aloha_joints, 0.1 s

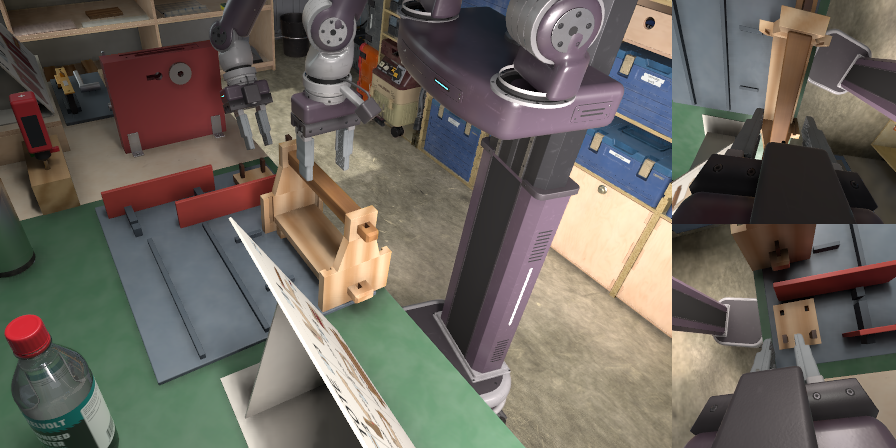R joints 11 38 62 49 39 52 -144, 442 -149 91, -12 53 -84, 97 23 0, 30. L joints -7 15 34 107 0 24 -70, 385 147 208, 0 0 -100, -97 -22 0, 56. Torso joints 872. Camera 594 810 656, -26 -73 -63, -95 30 4
[-0.128, 0.266, 0.588, 1.870, 0.000, 0.415, -1.216, 0.60, 0.188, 0.666, 1.090, 0.855, 0.678, 0.908, -2.520, 0.32, 0.872]

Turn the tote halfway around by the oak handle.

[-0.127, 0.272, 0.590, 1.866, 0.000, 0.413, -1.217, 0.53, 0.187, 0.667, 1.090, 0.855, 0.679, 0.908, -2.519, 0.32, 0.871]
